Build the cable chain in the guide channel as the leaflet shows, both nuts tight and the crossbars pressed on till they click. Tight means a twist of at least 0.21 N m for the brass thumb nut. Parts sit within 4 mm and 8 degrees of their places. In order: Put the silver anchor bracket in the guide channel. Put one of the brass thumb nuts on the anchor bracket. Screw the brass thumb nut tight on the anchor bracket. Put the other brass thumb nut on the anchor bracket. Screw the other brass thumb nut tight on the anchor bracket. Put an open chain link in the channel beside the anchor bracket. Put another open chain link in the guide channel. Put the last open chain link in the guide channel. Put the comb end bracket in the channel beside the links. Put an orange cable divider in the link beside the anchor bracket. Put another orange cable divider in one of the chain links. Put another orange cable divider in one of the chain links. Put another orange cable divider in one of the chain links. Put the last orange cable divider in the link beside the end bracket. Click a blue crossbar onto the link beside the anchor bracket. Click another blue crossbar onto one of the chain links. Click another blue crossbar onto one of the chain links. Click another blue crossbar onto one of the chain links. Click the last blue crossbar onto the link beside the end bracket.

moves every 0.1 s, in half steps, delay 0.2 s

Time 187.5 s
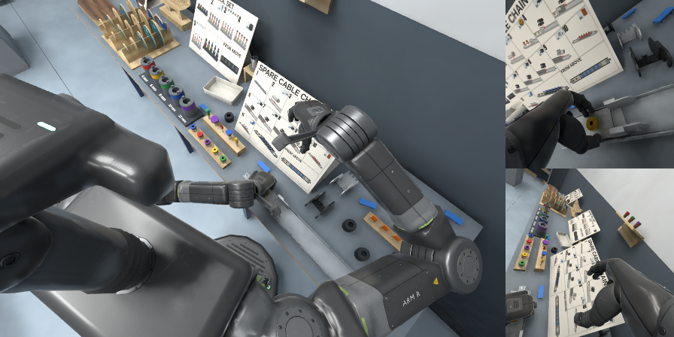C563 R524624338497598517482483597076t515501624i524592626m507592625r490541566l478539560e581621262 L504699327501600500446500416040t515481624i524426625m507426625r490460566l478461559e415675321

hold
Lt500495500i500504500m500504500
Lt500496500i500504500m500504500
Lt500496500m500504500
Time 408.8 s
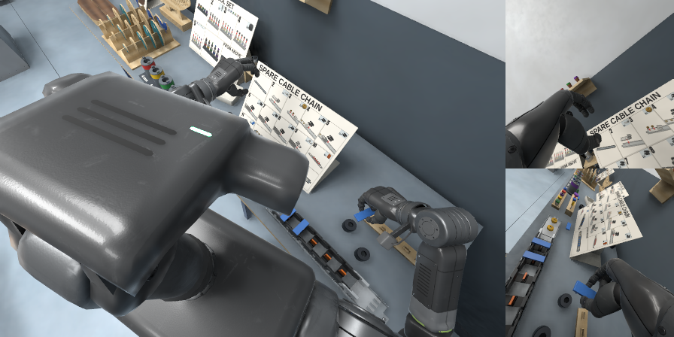C563 R568666295502600497459503591008t516530624i516561626m507545563r490543556l478542551e579661213 L492623384550571550450571450041t515481624i524425625m506426625r490460566l478461559e384639342

R413556464501476504500e442520447
R417564463502474501500e442512441
R429566468502476501500
R450564476501480502500
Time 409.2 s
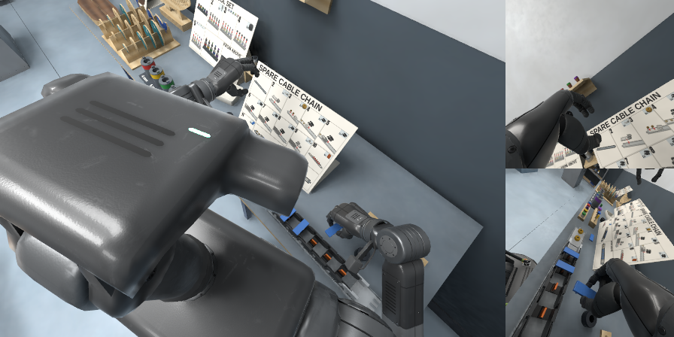C563 R549678288501600499443501582008t516530624i516561626m507545563r490543556l478542551e567666202 L492623384550571550450571450041t515481624i524425625m506426625r490460566l478461559e384639342

R473552487501486502500
R490536494501492502500
R498518499
hold
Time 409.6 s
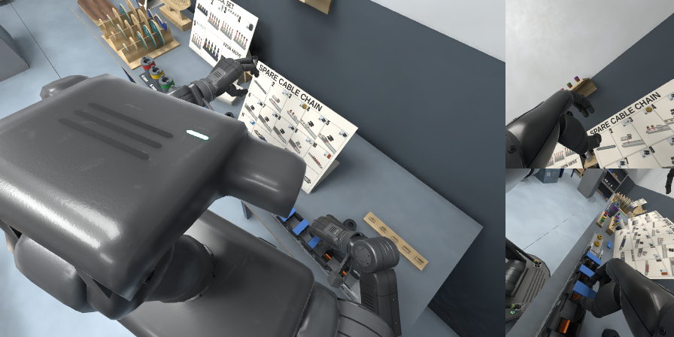C563 R542690284500600500435500576008t516530624i516561626m507545563r490543556l478542551e561665195 L492623383550571550450571450041t515481624i524425625m506426625r490460566l478461559e384639342

R502502501
hold
hold
hold
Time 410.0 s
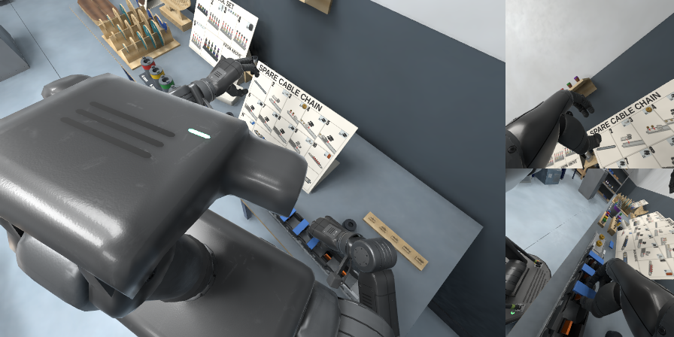C563 R542691284500600500434500575008t516530624i516561626m507545563r490543556l478542551e561665195 L492623383550571550450571450041t515481624i524425625m506426625r490460566l478461559e384639342

hold
Rt503520493
R504498501
hold
R502500501
hold
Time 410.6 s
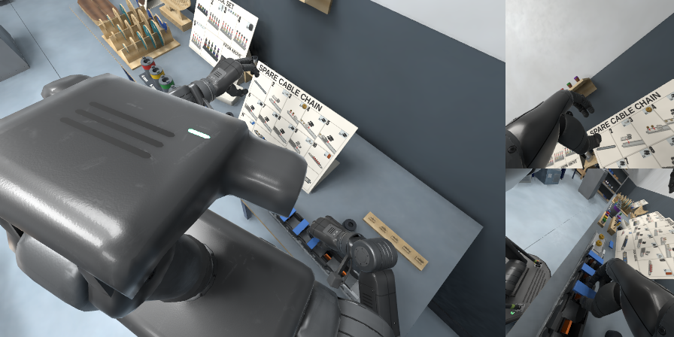C563 R542690284500600500434500576007t517530624i516561626m507545563r490543556l478542551e561665195 L492623383550571550450571450041t515481624i524425625m506426625r490460566l478461559e384639342

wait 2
R500502500500498500500
R498504501502496499500
R498508501
R501510502
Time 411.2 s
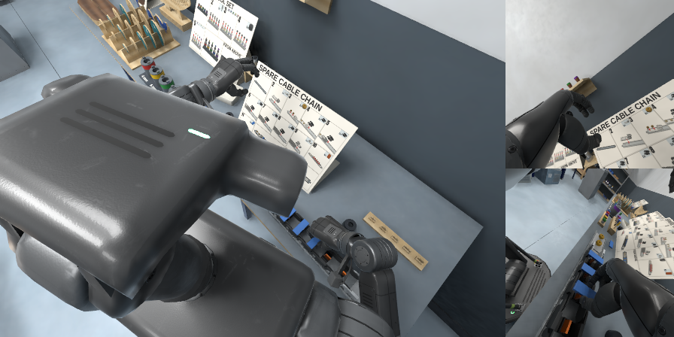C563 R542691284500600500434500575007t517530624i516561626m507545563r490543556l478542551e561665195 L492623383550571550450571450041t515481624i524425625m506426625r490460566l478461559e384639342

R501512502
R500512500
R502508499
hold
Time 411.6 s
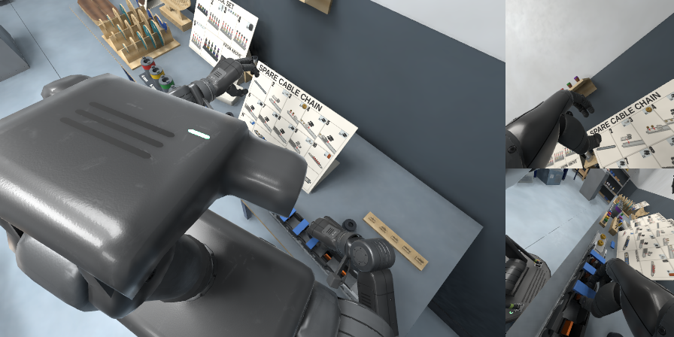C563 R542693284500600501433500574007t517530624i516561626m507545563r490543556l478542551e560665194 L492623383550571550450571450041t515481624i524425625m506426625r490460566l478461559e384639342

R501498502
hold
hold
hold
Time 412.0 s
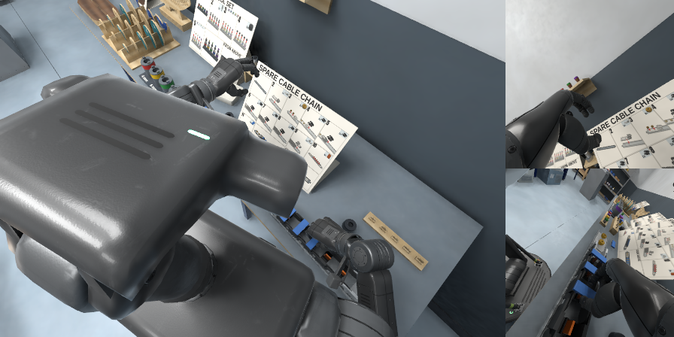C563 R542694284500600501433500574008t517530624i516561626m507545563r490543556l478542551e560665194 L492623383550571550450571450041t515481624i524425625m506426625r490460566l478461559e384639342

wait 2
Rt501514496i501486495
Rt500504499i500496499
Rt500499500i500501500
Ri501502500
Rt500499500i500502500
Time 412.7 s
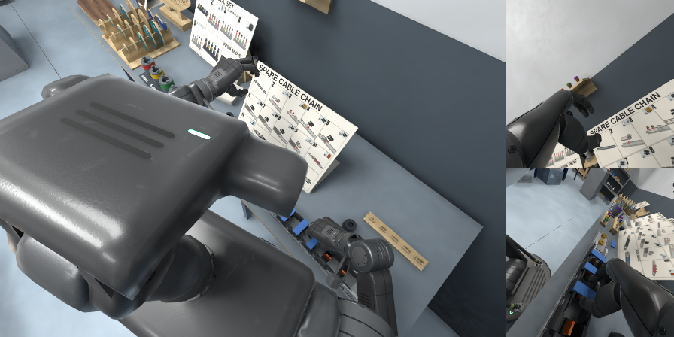C563 R542694284500600501433500574010t517528624i516562626m507545563r490543556l478542551e560665194 L492623383550571550450571450041t515481624i524425625m506426625r490460566l478461559e384639342

Rt500498500i500502500
Rt500494500i500507500m500500502r500499502l500499501
Rt499493500i499507500l500498504
Rt499496500m500498507r500498506l501497504
Rt499500500m500498508r500499504l501499505
